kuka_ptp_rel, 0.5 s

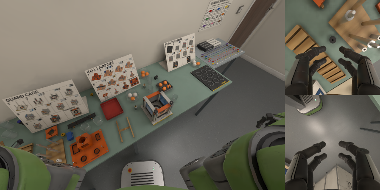R joints 70 -5 88 35 108 162 60, 232 -615 308, 0 0 -100, 93 -37 0, 32, tips 18 -24 146, 18 24 147, -18 24 147, -18 -24 147. L joints 74 13 44 34 36 -110 31, 218 681 90, 0 0 -100, -34 -94 0, 32, tips 18 24 146, 18 -24 147, -18 -24 147, -18 25 147. Torso joints 837. Base. Camera 104 -5 854, 58 -4 -81, -6 -100 0

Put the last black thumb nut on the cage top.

R: PTP_REL {A1 0.01, A2 -0.48, A3 2.11, A4 -2.56, A5 2.99, A6 -3.25, A7 2.98}
R: GRIP(32.7)
L: PTP_REL {A1 -0.85, A2 3.74, A3 -7.91, A4 -2.21, A5 -4.16, A6 8.67, A7 -3.08}
